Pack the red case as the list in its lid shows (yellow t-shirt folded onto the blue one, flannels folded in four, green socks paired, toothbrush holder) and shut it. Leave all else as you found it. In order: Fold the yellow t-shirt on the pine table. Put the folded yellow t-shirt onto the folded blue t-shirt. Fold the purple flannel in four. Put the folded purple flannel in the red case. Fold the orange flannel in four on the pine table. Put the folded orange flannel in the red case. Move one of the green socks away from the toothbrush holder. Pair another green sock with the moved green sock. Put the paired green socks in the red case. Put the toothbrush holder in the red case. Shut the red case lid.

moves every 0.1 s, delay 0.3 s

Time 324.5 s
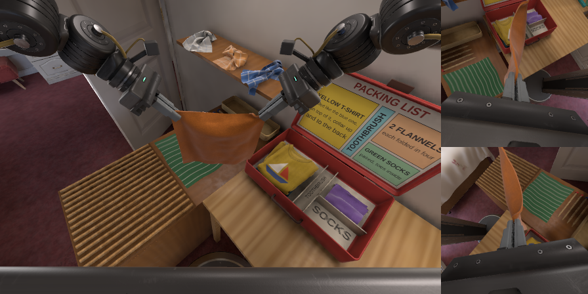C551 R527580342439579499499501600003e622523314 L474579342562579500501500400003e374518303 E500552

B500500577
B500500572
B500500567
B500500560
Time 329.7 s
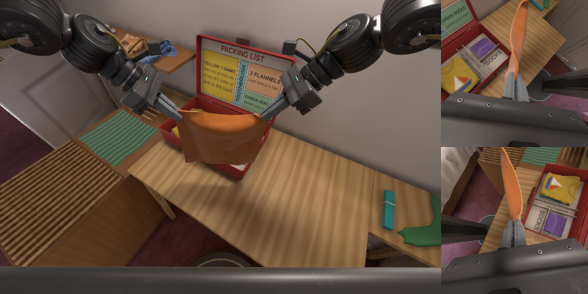C551 R528579342439579499499501600003e629523306 L475579342561579500500500400003e380518312 E500552

B500500431
B500500435
B500500440
R499500500 L499500500 B500500446
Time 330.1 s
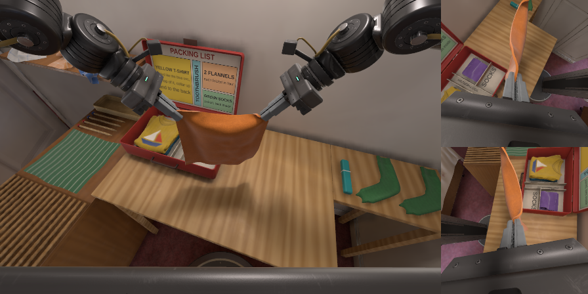C551 R528579342439579499499501600003e628523307 L475579342561579500500500400003e379518311 E500552

B500500453
B500500459
L499500499500500499500 B500500466
L499500499 B500500474
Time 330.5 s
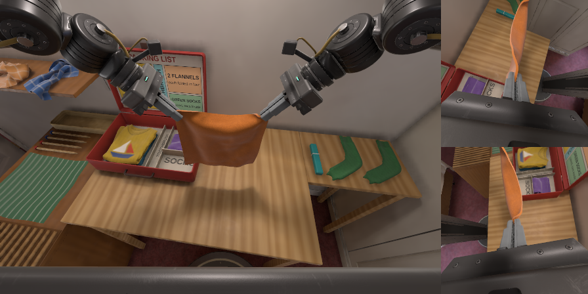C551 R528579342439579499499501600003e627523308 L474579342561579500500500400003e378518310 E500552

R499500500 B500500481
B500500488
R498500500 L499500500
hold
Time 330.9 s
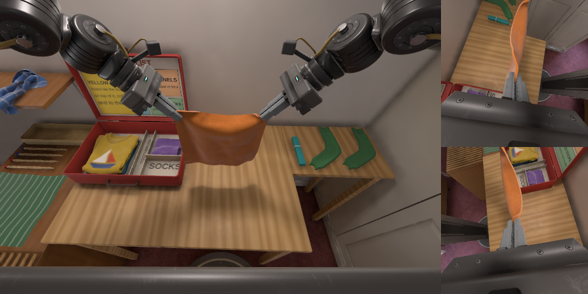C551 R528579342439579499499501600003e626523310 L474579342562579500501500400003e377518309 E500552

hold
hold
hold
hold
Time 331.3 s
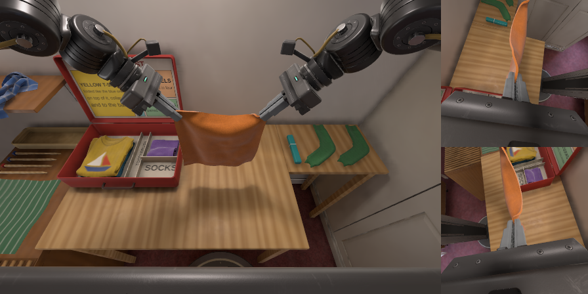C551 R528580342439579499499501600003e625523310 L474579342562579500500500400003e377518308 E500552

hold
hold
hold
hold
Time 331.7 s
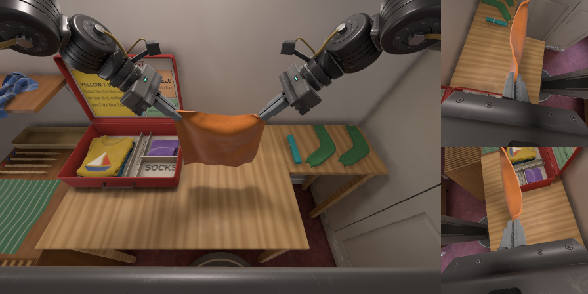C551 R528580342439579499499501600003e625523310 L474579342562579500500500400003e377518308 E500552

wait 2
R510507495 L507508495
R519514490 L514517491
R524518489 L519521489
R523518490 L519520491
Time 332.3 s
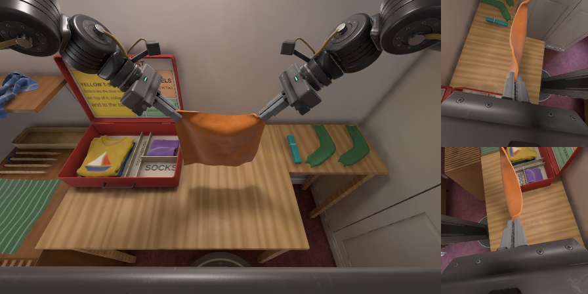C551 R529580342439579499499501600003e627524310 L475581341562579500500500400003e377519309 E500552

R520517492500500499500 L516520492500500501500
R517516493 L512519493
R515516494 L511518495
R515517495 L510518496
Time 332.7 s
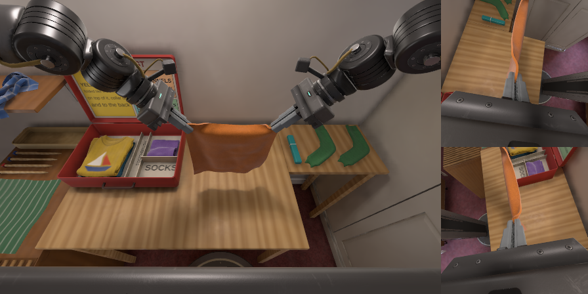C551 R538588338439579499500501600003e634529304 L482589337561579500500500400003e381523314 E500552

R513516496 L509518497
R510516497 L507517497500501501500e509506508
R506516498 L504517498e509506507
R504515499501501499500 L502516499501500501500
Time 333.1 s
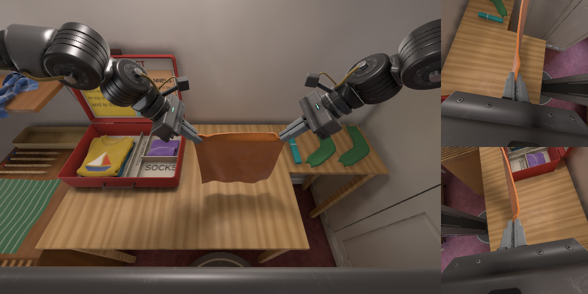C551 R544595335439579499499501600003e639534301 L487597335561579500501500400003e386527319 E500552

R502515501 L500517501
R501515502500500499500 L500516502
R501516504 L499516504
R500516506e498504505 L499515506500500501500
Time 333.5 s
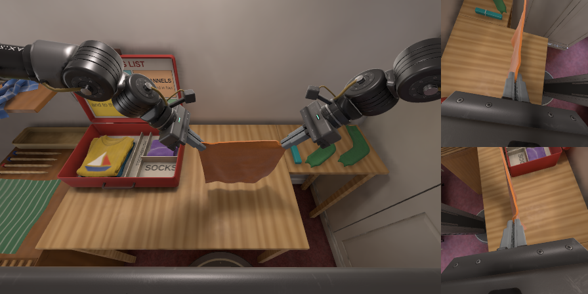C551 R546601335440580500500500600003e640537300 L489604335560580500500500400003e388530321 E500552

R500514507 L499513507
R501511508 L499511507
R501508509500500499500 L499509510
R500506512 L499506512
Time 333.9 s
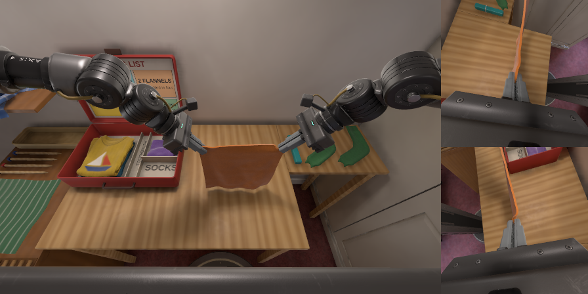C551 R546608337440580500500500600003e639540302 L489610337560580500500500400003e389535323 E500552

R500505516 L499504516500500501500
R501504518 L500504518
R501503519500500499500 L500504519
R501504519 L500505519
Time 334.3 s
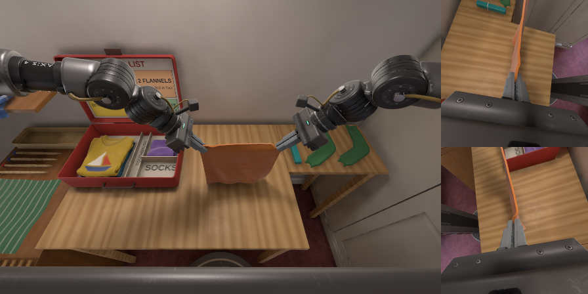C551 R546611342441580499500500600003e636541305 L489613342559581500500500400003e391537324 E500552

R500506518501501499500 L499506518500500501500e508500504
R500509517 L499508517e508500504
R501511517 L500510516
R501512517500500499500 L500512517
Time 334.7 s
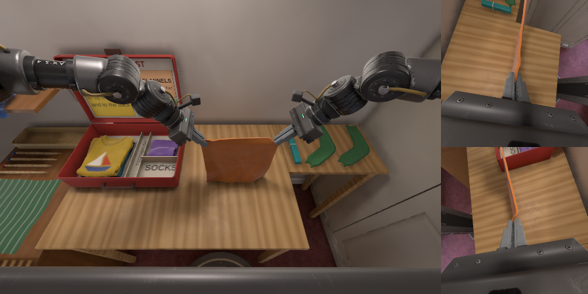C551 R546613350441581500500500600003e633542309 L489616350559581500500500400003e394538326 E500552

R500513517 L499514517
R500515517 L499515517500500501500
R500516516 L499516516
R501516516 L500516516
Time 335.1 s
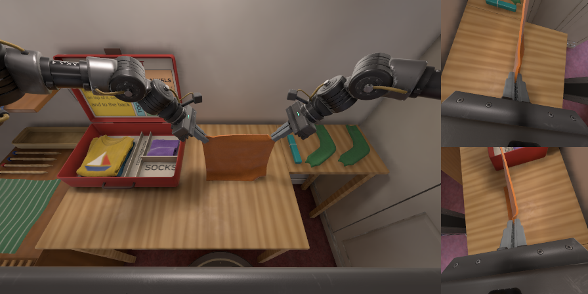C551 R546618357442581500500500600003e629544313 L489620357558581500500500400003e397541328 E500552

R501516516500500499500 L500516516
R501516516 L500516516
R500515516 L499516516501500501500
R500515516e488504510 L499515516
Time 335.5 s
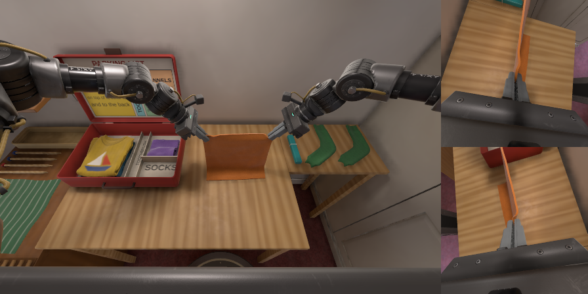C551 R546625364442582500500500600003e624547317 L489627364558582500500499400003e401545330 E500552

R501515516501500499500 L499515515500500501500
R501516516 L500516516
R501517515 L499517515
R500516516500501499500 L499516516
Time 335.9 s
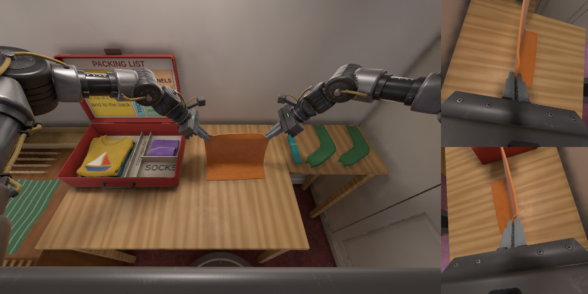C551 R546632371443582499499500600003e619551321 L489634371557582500500500400003e406550332 E500552

R500516515 L499517515
R500517515 L500517515501500501500
R501517515 L500517515
R501516514 L500516514500500501500
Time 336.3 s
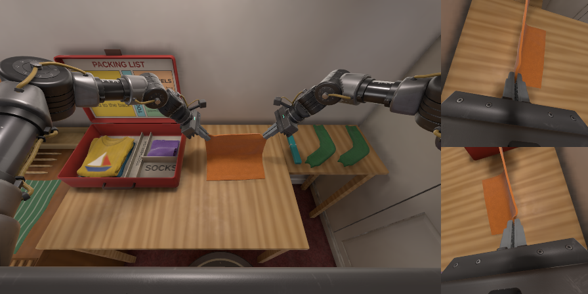C551 R546639377443582500500500600003e613555325 L488642377557582500500500400003e411555334 E500552

R500510509 L499510509
R500504503
L499499500
hold
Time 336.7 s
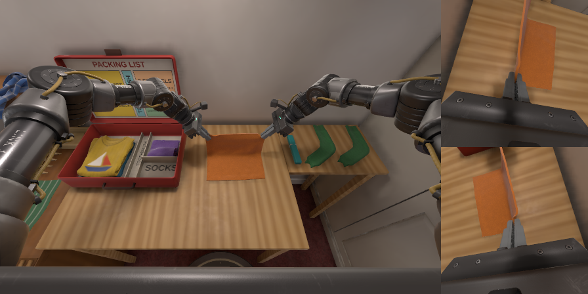C551 R546645383443582500500500600003e607559328 L489648383556583499500499400003e417560335 E500552

R501499500500500499500
hold
R500500500
hold
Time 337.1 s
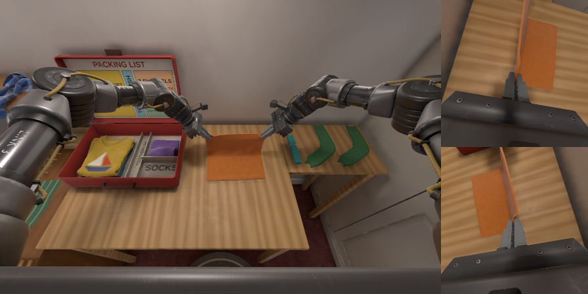C551 R546645383444583500500500600003e607559328 L489648383556583500500500400003e417560335 E500552

hold
R501500498502500500500 L499500498502500501500
R500500496505500499500 L499500495505499501500
R500500493507499499500 L499500493507499501500
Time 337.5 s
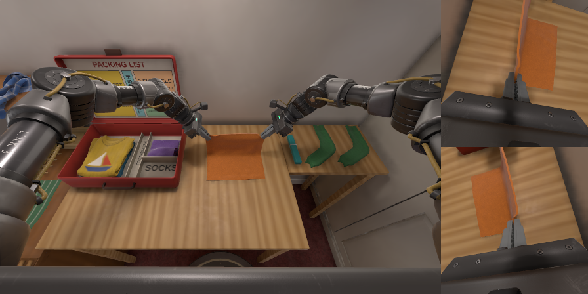C551 R546645383444583500500500600003e607559328 L489648383556583500500500400003e417560335 E500552

R500499492508499499500 L499500492508499501500
R500500492508499499500 L499500491507499501500
R500501492507500499500 L500500491507499501500
R500502492507500499500 L499501492507499501500
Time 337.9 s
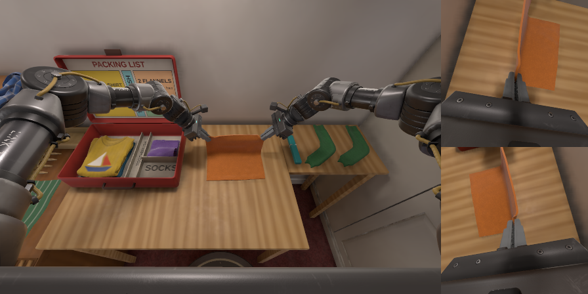C551 R546645381445583506499492600003e612559325 L488648381555583508501509400003e412559334 E500552

R500502491507499499500 L499501491507500501500
R500501490508499499500 L499501490508499501500
R501501490508499499500 L500501490508499501500
R500502490507499499500 L500501490507499501500
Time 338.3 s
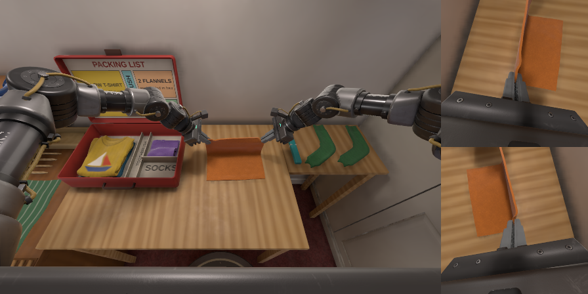C551 R546646377446583514498482598003e617559322 L488648377554583517502518402003e407559333 E500552

R501503490507500499500 L500501490507499501500
R500503489508500499500 L500502490507499502500
R501504488508500498500 L500503489508499502500
R501505487508501498500 L500504488508499502500
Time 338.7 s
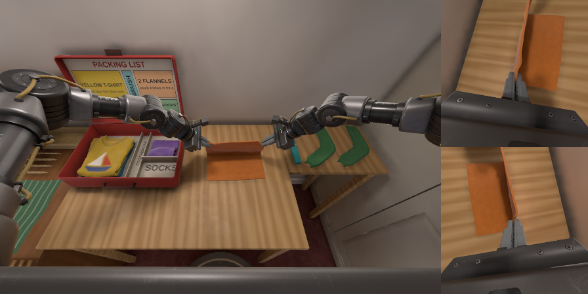C551 R546647373447581523497471596003e622560318 L488649373552581527503529404003e404559331 E500552

R501506486507501498500 L500505487508499503500
R501507486507501498500 L500507487508499503500
R502509486508501498500 L501508487508499503500
R502510485508501498500 L501509487507499502500e503509500
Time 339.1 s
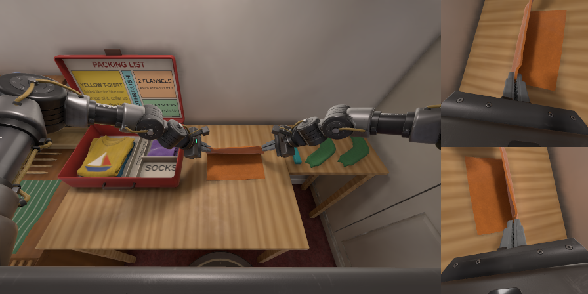C551 R546649368449580532496461592003e627563315 L489650368549579536503540408003e402561331 E500552

R502510486508501498500 L501509487507499502500
R502510487508501498500 L501509487508499502500
R501511487508501498500 L501509488508499503500
R501511488506501499500 L500509489507499502500
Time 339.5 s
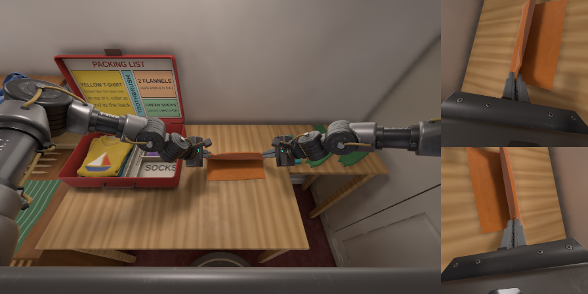C551 R547652362451577542497451587003e631567311 L489654363546577545503549413003e403564331 E500552

R501510489505501499500 L500510489505499501500
R501510490504501499500 L500510490503499501500
R500510490503501500500 L501509490503500501500e499516496
R500510491503500500500e501509496 L501509490503500500500e496520493
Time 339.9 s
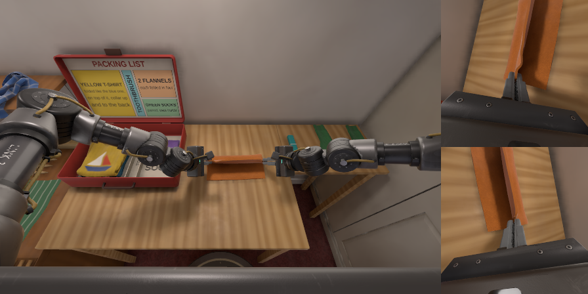C551 R547657357453574549497443582003e633573307 L489658358543573553503557418003e404571330 E500552

R501510491503500500500 L500510490503499500500e495522492
R500511491503500500500 L499510491503499500500e497521492
R501512492503501499500 L499511492503500501500
R501512493503501499500 L500511492503500501500
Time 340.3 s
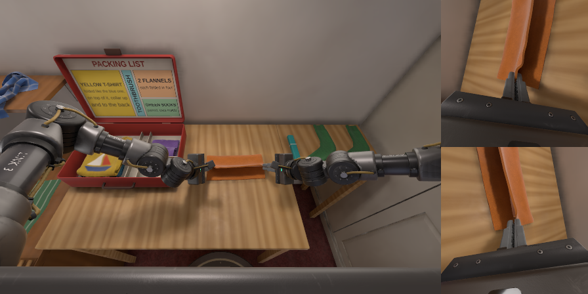C551 R547661353454571553497439579003e633577305 L490662354543572555503560420003e403578328 E500552

R501511493503500500500 L500511492503500500500
R501508495502500500500 L500507494503499500500
R501504497 L499503497
hold
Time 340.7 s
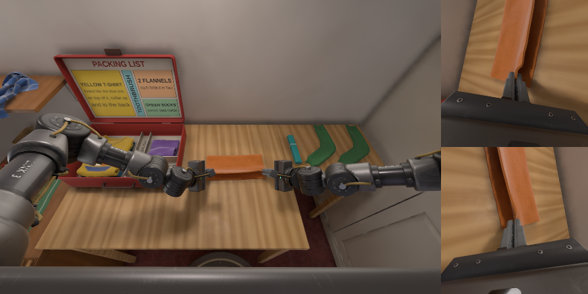C551 R547666350454569556497436577003e633583302 L490666350542570558502563423003e403584325 E500552

hold
hold
hold
hold
R500499500500500500505 L500500500500500500510
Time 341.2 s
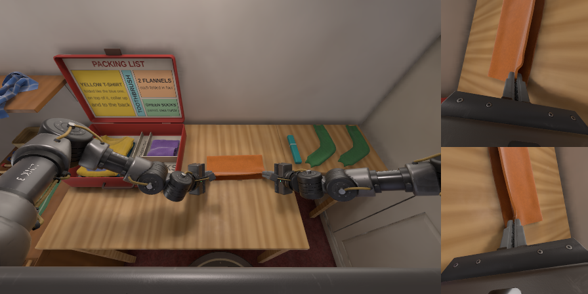C551 R547667349454569556497436577003e633584302 L490667350542569559503564424003e403586325 E500552

L500500500500500500505
R500500499500500500507 L500500500500500500504
L500500499
R500500499500500500505 L500500499500500500508
R500500499 L500500498
R500499498 L499499497
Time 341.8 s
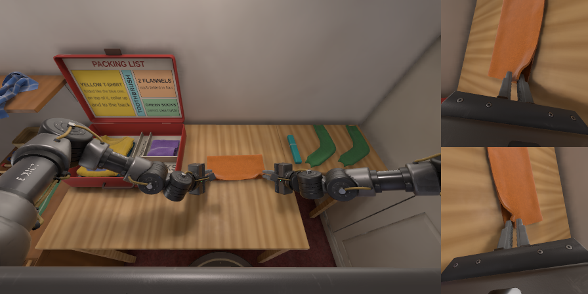C551 R547667349454569556497436577010e633584302 L490667350542569559503564423006e403586325 E500552

R501498497499501499500 L498497496
R503496496498501499500 L497494494
R504494495498501499500 L495492492
R504492495498501499503 L494490492500500500504
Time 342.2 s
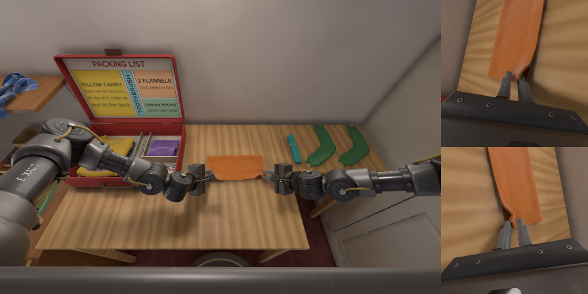C551 R548667349455569556497436577015e634584301 L489667349542569559503564423014e402586325 E500552

R503491496498501498500 L495488493
R502491498496504499500 L496488495499499500505
R500490499493507501500 L496488498496498499500
R500489500491510501504 L497487499494497499500
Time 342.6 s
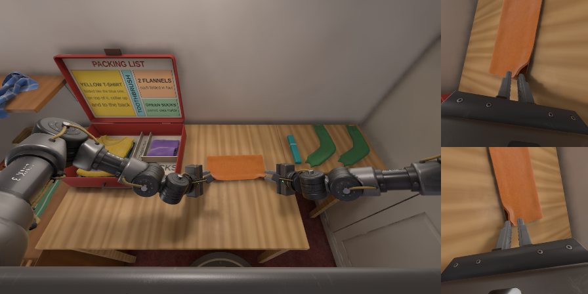C551 R549664347457572555497438579018e635581301 L487663346542569559503564423016e399584324 E500552

R500487500490511501500 L497486500493496499500
R500486500490511501500 L498485499492496499504
R500485500490511501500 L498485499492497499500
R500484501490511501503 L498483499493497499500
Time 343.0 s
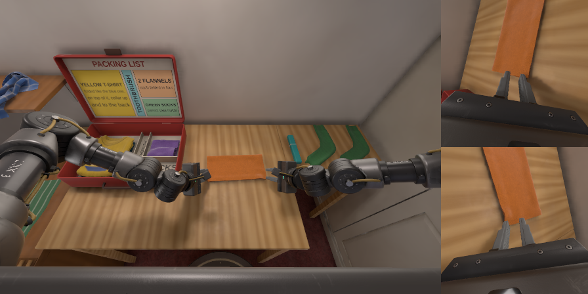C551 R550660346462577552506447584022e634575305 L486658345541572557506560420019e398577326 E500552

R500484501490511501500 L498483500493496499500
R500487500493509501500 L498486501494497499500
R500493500496505500500 L499493500
hold
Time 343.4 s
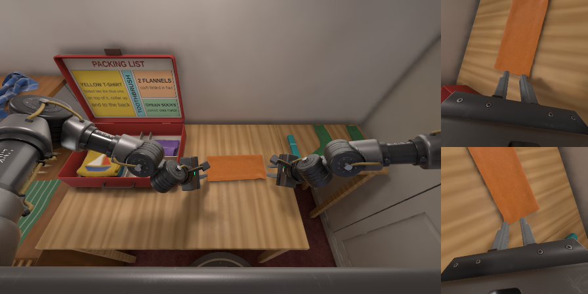C551 R550654346468583546521459589025e630566312 L485651344540576551511551415023e400567329 E500552

hold
hold
R485500503498506500503e479496519 L493496501496494499503
R470500507496512500500e455492536 L486493502493488498505
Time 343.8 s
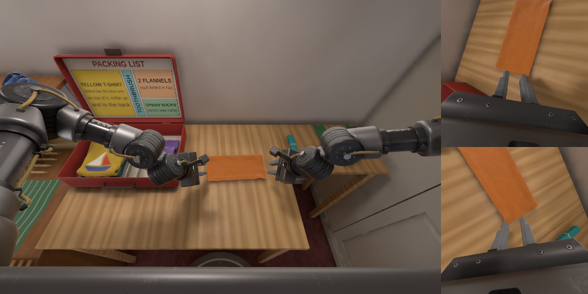C551 R550651346471585543527464589025e628563314 L485649344539578548513547413023e401565330 E500552

R462500509495515500500e443490541 L482492503491485497500
R462500509495515500500 L481493503491485497507
R466501508495515500500 L483493502491485497500
R468501507495515500504 L484492501490485497500
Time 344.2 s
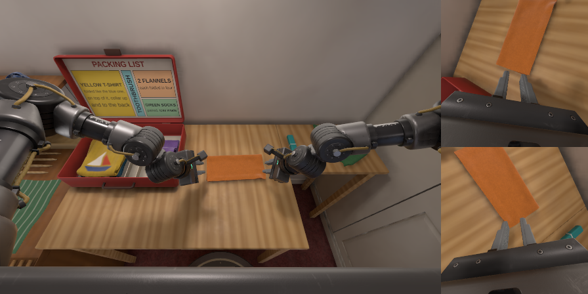C551 R542651348475587543537467587028e613561325 L481647345535581547524541412029e400560330 E500552

R469500506495515500500 L484492502490486497500
R468500507495515500500 L483492502491486498503e495483499
R469501507495516500500 L482493502491485498500e496483497
R471502506495516500503 L483493502491485497500e493483496
